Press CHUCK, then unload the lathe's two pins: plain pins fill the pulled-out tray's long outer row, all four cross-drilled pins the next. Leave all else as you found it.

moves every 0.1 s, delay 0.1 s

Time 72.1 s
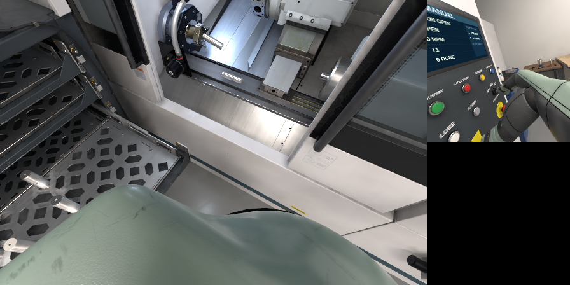C558 R710610227551553568585476454104t520497648i530618652m508621650r486548580e582631220 E545557

R466519536495497501500t500511500i500494499m500489500
R464519536495496501500t500511500i500492500m500489500
R463519536495496502500i500490500m500489500
R462518536495496502500t500505500i500489500m500489500
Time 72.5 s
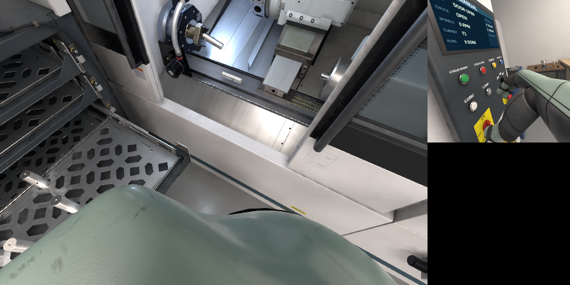C558 R696619242548558565587474459078t519511649i530609650m508607650r486548580e570644228 E545557

R461518535495497502500t500503500i500489500m500489500
R461518534496497502500t500503500i500495500m500495500
R461518534496497502500t500503500i500495500m500495500
R461518534495497502500t500503500i500496500
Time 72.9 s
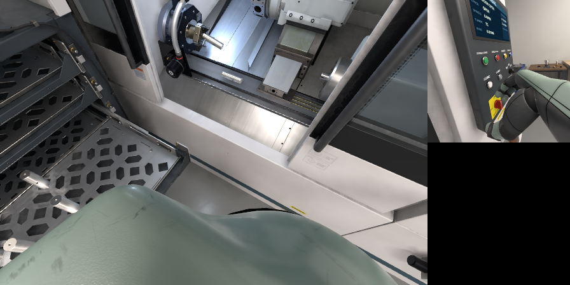C558 R678627256545564562589473464060t519516648i530596650m508595650r486548580e557653236 E545557

R461518535495496502500t500499500i500499500m500499500
R460518534495496502500t500507500i500497500m500496500r500500499
R460519533495497502500t500501500i500499500m500499500r501500500
R460518533495497502500t500503500i500498500m500498500r500500499
